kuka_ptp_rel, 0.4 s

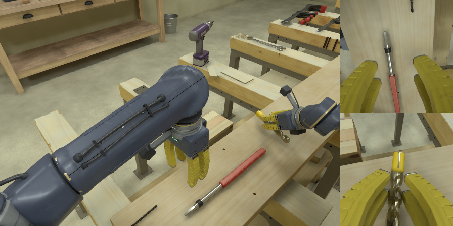R joints 31 56 -66 126 27 -93 -66, 540 -339 97, 75 -18 -64, -24 -97 0, 19. L joints 66 29 -74 120 116 -125 45, 472 84 200, 3 -4 -100, 100 8 3, 50. Camera 173 306 668, 67 -41 -62, -56 -83 -5

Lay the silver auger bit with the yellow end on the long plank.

R: PTP_REL {A1 -3.25, A2 1.09, A3 -1.45, A4 -1.36, A5 -5.63, A6 3.78, A7 1.46}
R: GRIP(13.9)
L: GRIP(49.2)
